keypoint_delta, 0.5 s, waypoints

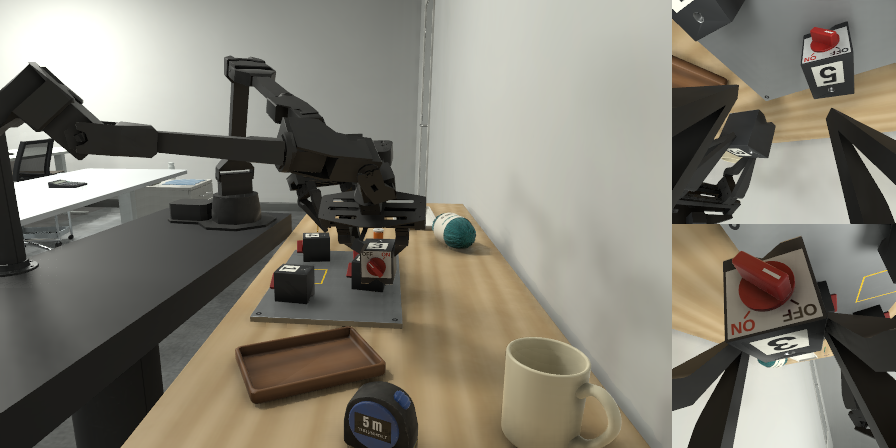R 66 212 704, 17 75 64, -98 3 22, 50. L 7 202 835, 30 87 -39, 79 0 61, 66. Camera 341, 0 24 97, 100 0 0

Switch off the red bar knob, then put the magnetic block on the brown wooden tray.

R501494457446499527464502484 L500500500497500497504500502
